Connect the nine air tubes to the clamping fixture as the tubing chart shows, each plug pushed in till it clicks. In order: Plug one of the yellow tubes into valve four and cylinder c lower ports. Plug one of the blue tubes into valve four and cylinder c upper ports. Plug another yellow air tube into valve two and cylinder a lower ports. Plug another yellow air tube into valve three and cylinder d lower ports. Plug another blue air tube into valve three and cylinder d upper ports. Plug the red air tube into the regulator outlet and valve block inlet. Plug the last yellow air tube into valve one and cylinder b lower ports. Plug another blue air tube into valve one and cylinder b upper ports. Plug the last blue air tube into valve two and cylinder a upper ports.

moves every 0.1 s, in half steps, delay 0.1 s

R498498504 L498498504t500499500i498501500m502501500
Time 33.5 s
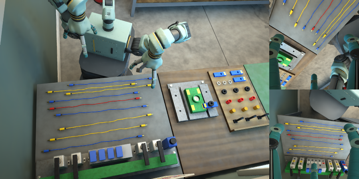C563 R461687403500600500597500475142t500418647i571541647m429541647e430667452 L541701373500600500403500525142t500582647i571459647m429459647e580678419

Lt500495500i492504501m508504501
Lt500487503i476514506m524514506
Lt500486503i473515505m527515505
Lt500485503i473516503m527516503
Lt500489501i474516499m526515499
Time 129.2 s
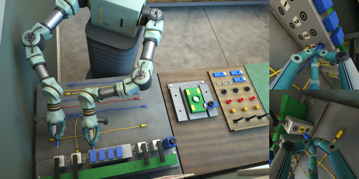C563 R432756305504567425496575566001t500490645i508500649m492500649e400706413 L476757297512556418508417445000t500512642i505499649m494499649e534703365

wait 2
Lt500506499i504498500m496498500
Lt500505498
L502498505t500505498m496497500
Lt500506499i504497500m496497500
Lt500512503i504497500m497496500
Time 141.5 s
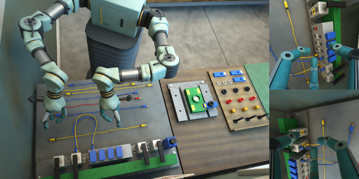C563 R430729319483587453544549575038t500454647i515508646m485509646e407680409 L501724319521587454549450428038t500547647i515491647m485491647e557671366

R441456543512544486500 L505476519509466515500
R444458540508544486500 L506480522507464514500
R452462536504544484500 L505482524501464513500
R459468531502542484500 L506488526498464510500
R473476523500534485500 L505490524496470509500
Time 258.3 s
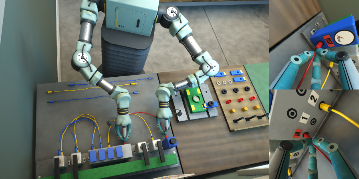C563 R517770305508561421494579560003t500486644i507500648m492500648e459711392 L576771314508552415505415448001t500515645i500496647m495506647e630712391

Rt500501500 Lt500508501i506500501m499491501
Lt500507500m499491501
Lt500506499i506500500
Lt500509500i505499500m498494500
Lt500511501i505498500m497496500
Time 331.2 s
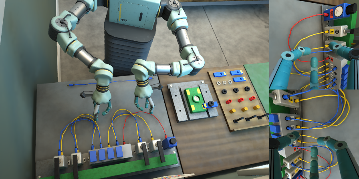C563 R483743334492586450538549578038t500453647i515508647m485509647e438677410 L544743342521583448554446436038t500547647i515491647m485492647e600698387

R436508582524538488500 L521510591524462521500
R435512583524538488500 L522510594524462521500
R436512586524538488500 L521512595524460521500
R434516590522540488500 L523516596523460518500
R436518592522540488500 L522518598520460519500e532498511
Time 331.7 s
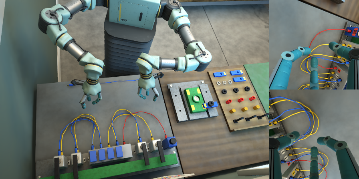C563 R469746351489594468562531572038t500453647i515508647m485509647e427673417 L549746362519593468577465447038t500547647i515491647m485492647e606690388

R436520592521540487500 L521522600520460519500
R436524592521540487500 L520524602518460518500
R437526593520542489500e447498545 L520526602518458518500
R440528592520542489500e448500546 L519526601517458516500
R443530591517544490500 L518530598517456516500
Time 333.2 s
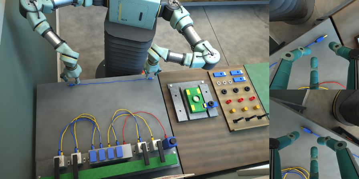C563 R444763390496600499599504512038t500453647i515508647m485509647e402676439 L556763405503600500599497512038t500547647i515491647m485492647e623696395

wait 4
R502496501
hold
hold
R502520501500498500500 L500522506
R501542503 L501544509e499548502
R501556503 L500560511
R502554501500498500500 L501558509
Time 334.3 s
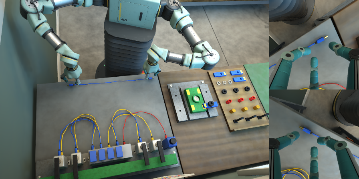C563 R444766390496600499599504513038t500453647i515508647m485509647e402678438 L556766405503600500599497512038t500547647i515491647m485492647e623699395

R502540501 L500546506
R501526503 L500534504
R501512503 L501520503
L501512503500498500500
hold
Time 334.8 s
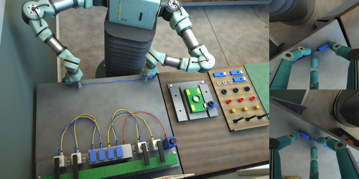C563 R444775390496600500599504514038t500453647i515508647m485509647e403683436 L556776406503600500599497512038t500547647i515491647m485492647e622707396

hold
hold
hold
hold
Lt500499500i494504500m506504500
hold
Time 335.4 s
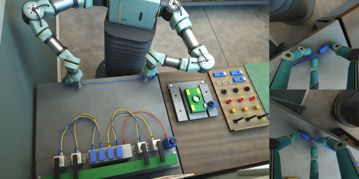C563 R444775390496600499599504514038t500453647i515508647m485509647e403683436 L556777406504600500599496513038t500547647i515491647m485492647e622708396

hold
Lt500499499
hold
Lm501500500
hold
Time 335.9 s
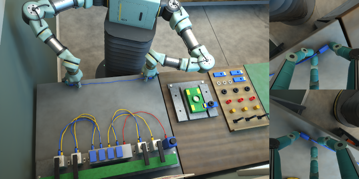C563 R444775390496600499599504514038t500453647i515508647m485509647e403683436 L556777406504600500599496513029t500546646i509495647m491495647e622708396

Lt500500501
hold
Lt500500502
hold
Lt500499501
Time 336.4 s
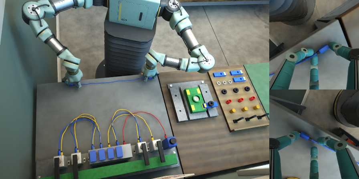C563 R444775390496600499599504514038t500453647i515508647m485509647e403683436 L556777406504600500599496513029t500547647i509495647m491495647e622708396

Lt500499500
Lt500499499
Lt500500498
Lt500500497
Lt500501497
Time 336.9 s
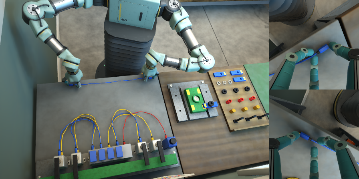C563 R444775390496600499599504514038t500453647i515508647m485509647e403683436 L556777406504600500599496513028t500546647i509495647m491495647e622708396

R501498503 L501498503500500500500
R499504502 L497498501502500486500t500500501
R500508500500502500500 L496496500503500471500t500500502
R498510499e499520497 L491496501505500457500
R498508499e499526497 L491496501507500453500t500500501
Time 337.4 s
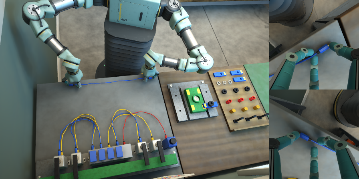C563 R444775390496600499599504514038t500453647i515508647m485509647e403684436 L556777406510600501599490513029t500547645i509495647m491495647e618706393

L494496500504500465500
R500502504
Rt500501499
hold
Rt500500499
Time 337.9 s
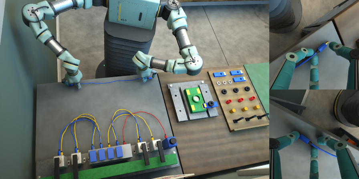C563 R443777390496600499599504513038t500453647i515508647m485509647e402686436 L555776406531595504594469512029t500547646i509495647m491495647e602700387

R502498501
Rt500500501 L499498502
Rt500500502
hold
Rt500500502 L501500503
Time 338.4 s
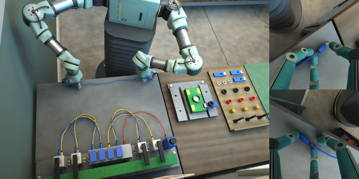C563 R443777390496600500599504513038t500453647i515508647m485509647e402687436 L555776406531595504594469512029t500547646i509495647m491495647e602700387

Rt500500501
Rt500499500
Rt500500498
Rt500499497
Rt500500496
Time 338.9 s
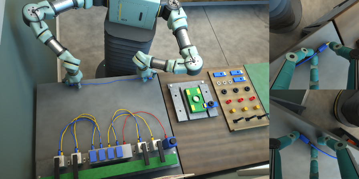C563 R443777390496600499599504513038t500453647i515508647m485509647e402686436 L555777406531595504594469512029t500547646i509495647m491495647e602700387

hold
Rt500500499i494497500m506496500
Rt500500502
Rt500500503
Rt500501504i497498500
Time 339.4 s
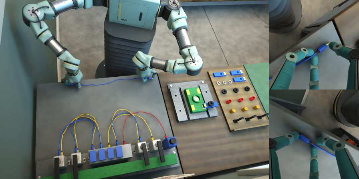C563 R443777390496600500599504513033t500453644i511507647m488507647e402687436 L555777406531595504594469512029t500547646i509495647m491495647e602700387

hold
Rt500502503
Rt500502501
Rt500502499
Rt500501497
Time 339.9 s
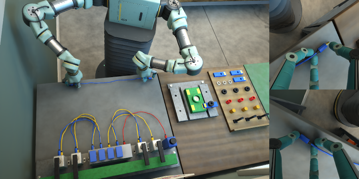C563 R443776390496600499599504513029t500453649i508505647m491505647e402686436 L555777406531595504594469512029t500547646i509495647m491495647e602700387

Rt500499496
Rt500498495
hold
Rt500499500
Rt500500503
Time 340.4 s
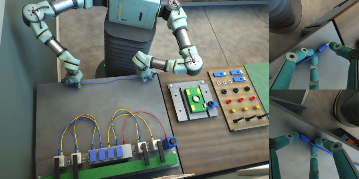C563 R443777390496600500599504513029t500453643i508505647m491505647e402687436 L555777406531595504594469512029t500547646i509495647m491495647e602700387

hold
R504496502498500510500t500501502
R506496502496500524500t500502502
R507496503495500539500t500503502e548484448 L501498503
R510494502493500547500t500501501e564490436
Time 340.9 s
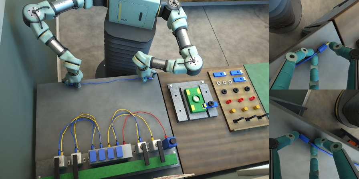C563 R443777390492600499599508513029t500453646i508505647m491505647e403686434 L555777406531595504594469512029t500547646i509495647m491495647e602700387

R510494502494500541500e555498445
Rt500499499e536500465
Rt500499499
hold
hold
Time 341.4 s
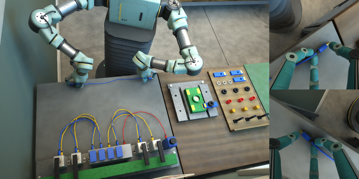C563 R444776390469595496594532512028t500454647i508505647m491505647e412684426 L555777406531595504594469512029t500547646i509495647m491495647e602700387

hold
hold
R502498501501500503500t500501500i499499500m501500500 L502498501502500496500i498500499m502501499
R506496502499500517500t500505500i495497500m505498500e530502474 L497496501502500484500t500495500i495502499m505503499
R509496504497500533500e551508456 L493496501505500467500m505503500
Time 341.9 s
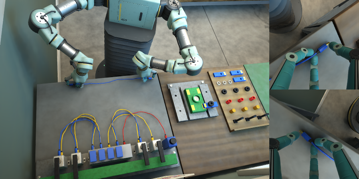C563 R444776390468595496594532512029t500453647i508505647m491505647e412684425 L555777406531595504594468512029t500547646i509495647m491495647e601700387

R514496504495500543500t500505500i494497500m505497500e569514444 L489496500505500457500i495502500m505503500
R514496504493500547500t500505500i493496499m507497499e578520442 L489494500505500452500t500495500i494503499m506503499
R514494504494500545500t500505500i493497498m508497498e584520444 L489492500504500454500i492503498m507503498
R514492504493500543500t500505500i495498498e579518451 L491490501504500458500t500495500i491503498m507503498
R510490502494500530500t500505500m506499497e552512468 L493490501503500471500t500495500i495500498m505501498
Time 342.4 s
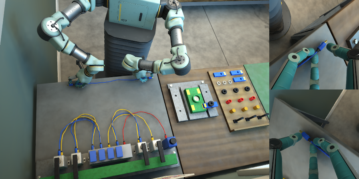C563 R445776390444583493582556511021t500461647i507502649m491502649e425686415 L554776406556582507582443511022t500540646i509498649m493498649e581695384

R506490502498500516500t500505500 Lt500495500
Rt500505500 L501494503t500495500m505500497
Rt500505500 Lt500495500
Rt500505500 Lt500495500
Rt500505500 Lt500495500
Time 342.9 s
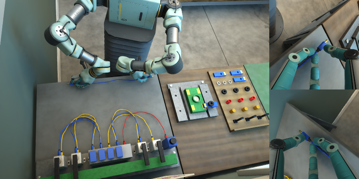C563 R446774390434574492574567510016t500468647i507501649m491502649e432687411 L553774406566574509574433510017t500533646i509498649m492498649e572693385

Rt500506500 Lt500495500
Rt500506500 Lt500495500
Rt500506500 Lt500495500
Rt500506500 Lt500495500
Rt500506500 Lt500495500
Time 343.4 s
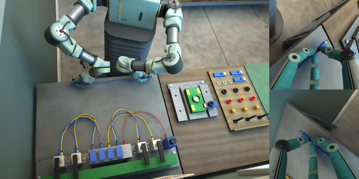C563 R446774390434574492574567510010t500477647i507501649m491502649e432687411 L553774406566574509574433510012t500525646i508498649m492498649e572693385

R501496503t500506500 Lt500495500
R503490503t500506500 L499492502t500495500
R503482503t500506500 L499484502t500495500
R506468502500500494500t500504500 L497470501500502506500t500495500
R506458502500500489500t500504498i488495494m512496494 L497458501499502513500t500495500
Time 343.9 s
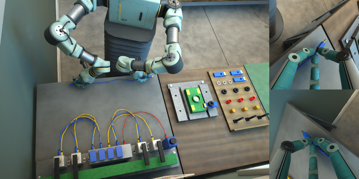C563 R446773390434574492574567510005t500485647i507502649m492502649e432686411 L553774406566574509574433510007t500518647i508497649m492498649e572693385

R506450502501500483500t500506497i485494493m515494493 L497448501497500518500t500495500
R507448503502500479500 L497448501496500520500t500498499i492503496m508503496e545466501
R506460502t500505497i485494492m516495492 L497462503498500514500t500495497i486506493m513506493e537480500
Rt500506497i484493490m517494491 L499478502
Rt500507497i482493490m518494490
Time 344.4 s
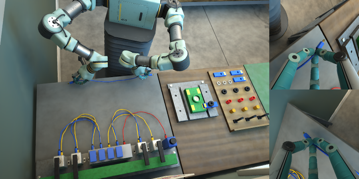C563 R447765390442581492581558510002t500488646i507501650m492501649e426679416 L552765406558581507581442510003t500513646i508498648m492498648e578685385

Rt500507497i481492489m519493489 Lt500496499i486505493m514505493
Rt500508496i480492488m520492488 Lt500495498i485505492m516505492
Rt500509495i479491486m521492487
Rt500510495i478490486m522491486
Rt500511494i477490484m523491485
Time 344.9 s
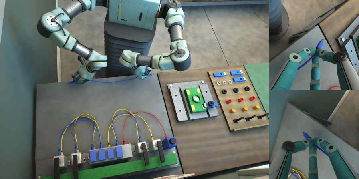C563 R447764390443582493581557511002t500488646i507501650m492501649e425679417 L552764405557582507581443510002t500511645i508499649m492499648e579685385

Ri476489484m524490484
L503498503i484505491
Li484506491m516506491
Lt500495498i483506491m517506491
hold
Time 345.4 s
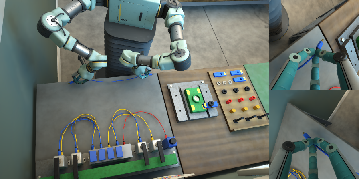C563 R447764390443582493581558511001t500488646i506501649m492500649e425679417 L552764406557582507581443510002t500511645i508499649m492499648e579685385

Li483506490m517506490
Lt500494497i482506490m518507490
hold
Li481507489m519507489
Lt500498499i486504493m514504493
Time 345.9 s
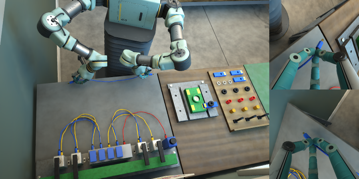C563 R447764390443582493581558511001t500488646i506501649m492500649e425679417 L552764406557582507581442510001t500510645i508499649m492499649e579685385

hold
hold
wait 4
R502482501501492498500 L500488500499508502500
R505468498502482494500 L502476496500520504500
R512452488503470493500 L501464487501532507500
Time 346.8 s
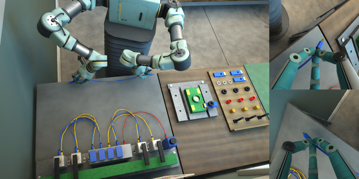C563 R447764390443582492581557511001t500488646i506501649m492500649e425679417 L552764406557582507581443510001t500510645i508499649m492499649e579685385

R518444477503462493500 L503458477501542507500
R529442462502458494500 L503460462500546506500
R537446448500456494500 L504462448500548506500
R547452435500454496500 L504466432498550504500e543502501
R554458423499454497500 L505470420497550503500
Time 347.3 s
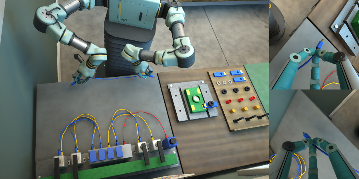C563 R452754384451585480578553533001t500488646i506501649m492500649e421675420 L552757399553585492583447486001t500510645i508499649m492499649e583680386

R560466412496454498500 L505474409496550500500
R565472406494454500500 L505478400494550500500
R567478402494456500500e532546470 L505482394492548499500
R566484400493458501500 L505486389491548496500
R566490398490458502500 L506492388489548495500
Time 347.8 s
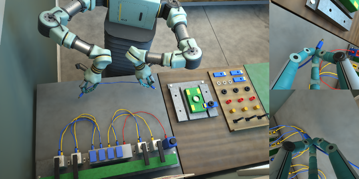C563 R464747365461585464564553556001t500488646i506501649m492500649e426679416 L553752379545585472574447458001t500510645i508499649m492499649e593683386

R566494398488458504500 L506494386489550495500
R566498398488458504500 L506498386487550495500
R565502397485458505500 L506500386485548494500
R562508398483458504500 L508504388484546491500
R559514399482458506500 L508506393482546490500e532610522
